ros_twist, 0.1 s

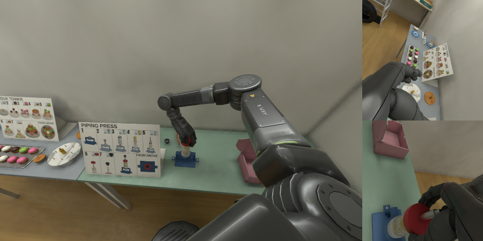R 403 -248 194, 0 0 -100, -95 -32 0, 56, tips 15 11 124, 24 82 126, 6 82 125, -10 40 66, -21 39 59. L 495 302 542, 83 -37 -43, -29 -93 23, 96, tips 15 12 123, 21 -106 124, 4 -106 125, -13 -107 122, -28 -104 102. Base. Head -28 42. Camera 66 -38 686, 66 -35 -67, -47 -88 0

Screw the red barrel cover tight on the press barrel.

right_twist: {linear: {x: 0.002, y: 0.008, z: 0.009}, angular: {x: 0.00, y: -0.02, z: -1.52}}
right_gripper: {position: 0.040}
right_thumb: {thumb_x: 0.000, thumb_y: 0.000, thumb_z: 0.000}
right_index: {index_x: -0.001, index_y: 0.023, index_z: 0.000}
right_middle: {middle_x: 0.000, middle_y: 0.020, middle_z: 0.000}
right_ring: {ring_x: 0.000, ring_y: 0.000, ring_z: 0.000}
right_little: {little_x: 0.000, little_y: 0.000, little_z: 0.000}
left_twist: {linear: {x: 0.000, y: 0.000, z: 0.000}, angular: {x: 0.00, y: 0.00, z: 0.00}}
left_gripper: {position: 0.096}
left_thumb: {thumb_x: 0.000, thumb_y: 0.000, thumb_z: 0.000}
left_index: {index_x: 0.000, index_y: 0.000, index_z: 0.000}
left_middle: {middle_x: 0.000, middle_y: 0.000, middle_z: 0.000}
left_ring: {ring_x: 0.000, ring_y: 0.000, ring_z: 0.000}
left_little: {little_x: 0.000, little_y: 0.000, little_z: 0.000}
cmd_vel: {linear: {x: 0.000, y: 0.000}, angular: {z: 0.00}}
head: {pan: 0.00, tilt: 0.00}
